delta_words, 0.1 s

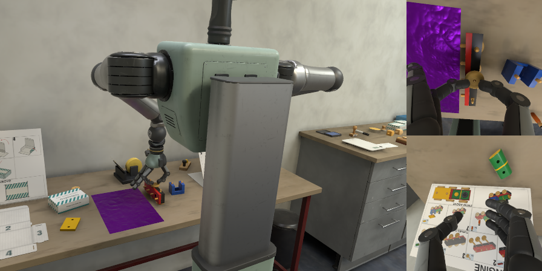R 234 478 1429, -1 91 41, -85 21 -49, 44, tips 0 -32 145, 23 29 146, 0 30 146, -23 29 146. L -168 602 1271, 0 100 0, 85 0 52, 13, tips 0 16 129, 23 -97 134, 0 -15 131, -23 -103 129. Base. Camera 669, 2 28 96, 100 -7 0

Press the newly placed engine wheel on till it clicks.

R right 0t500501500i500500500m500499500r500500500 L left 1 down 2 tipaway 0 open 5t500502502i500496496m500498501r500500500 B500500500
